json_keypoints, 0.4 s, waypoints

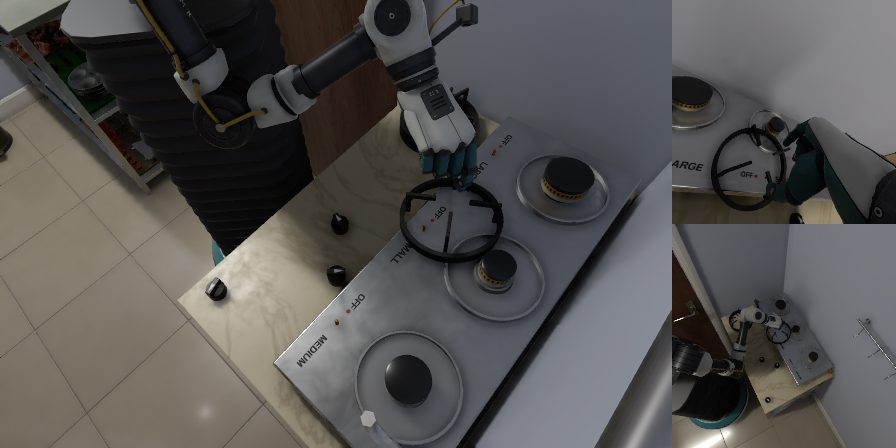R 435 -411 201, 4 -7 -100, 46 -88 8, 40, tips 15 9 124, 15 84 125, 6 43 74, -10 41 66, -21 39 60. Base. Camera 307 -798 683, -7 53 -84, 100 -2 -9
{"arm": {"points": [430.0, -402.1, 320.7, 421.0, -384.2, 198.7, 448.4, -436.8, 203.5], "thumb": [15.0, 9.2, 124.3], "index": [15.4, 84.0, 124.9], "middle": [6.0, 43.5, 74.0], "ring": [-10.1, 40.7, 65.6], "little": [-21.1, 39.4, 59.9]}, "base": [0.0, 0.0, 0.000]}

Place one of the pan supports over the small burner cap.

{"arm": {"points": [458.0, -367.9, 281.7, 458.5, -348.2, 159.6, 456.1, -407.3, 164.5], "thumb": [15.1, 9.3, 124.3], "middle": [6.0, 43.4, 74.1], "ring": [-10.2, 40.6, 65.7], "little": [-20.8, 39.4, 60.0]}}
